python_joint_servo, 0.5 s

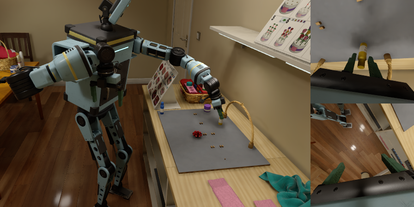R joints 97 81 -62 132 -75 107 -47, 297 -364 1140, 0 0 -100, 99 17 0, 110. L joints 94 17 -108 46 79 -51 48, 697 227 892, 42 7 -91, -17 99 0, 35. Torso joints 499. Base. Camera 866 -1081 1576, -39 81 -44, 90 44 3
right.servo_j([1.693, 1.422, -1.087, 2.299, -1.307, 1.872, -0.823])
right.gripper.move(0.110)
left.servo_j([1.633, 0.303, -1.893, 0.803, 1.386, -0.887, 0.841])
left.gripper.move(0.035)
torso.move(0.499)
base.move(0.000, 0.000, 0.000)

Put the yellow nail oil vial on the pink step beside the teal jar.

left.servo_j([1.625, 0.299, -1.892, 0.794, 1.385, -0.882, 0.840])
left.gripper.move(0.021)
